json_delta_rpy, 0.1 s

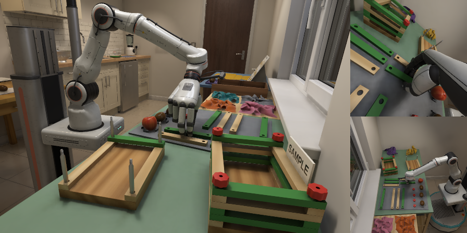R 597 -136 29, 0 0 -100, -15 -99 0, 29, tips 21 41 176, 34 92 178, 9 92 178, -14 57 94, -30 55 84. Base. Camera 689 -908 347, -18 93 -32, 98 20 4

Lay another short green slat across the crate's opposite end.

{"arm": {"grip": 0.17, "thumb": {"thumb_x": 0.0, "thumb_y": 1.6, "thumb_z": 0.0}, "index": {"index_x": 0.0, "index_y": -2.0, "index_z": 0.0}, "middle": {"middle_x": 0.0, "middle_y": -2.6, "middle_z": 0.0}}}
